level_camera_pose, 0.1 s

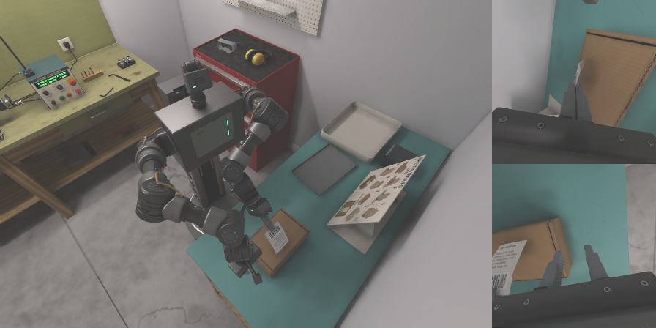R -14 948 268, 17 99 3, -70 14 -70, 35. L 66 919 404, 51 68 -52, -48 73 49, 0. Base. Camera 1098, -3 79 62, 100 3 0
R496737317517599503430514430035 L516730351551568448452573549000 B500500500

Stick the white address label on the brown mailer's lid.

R497737317517599503430514430035 L517729351551568448452573549000
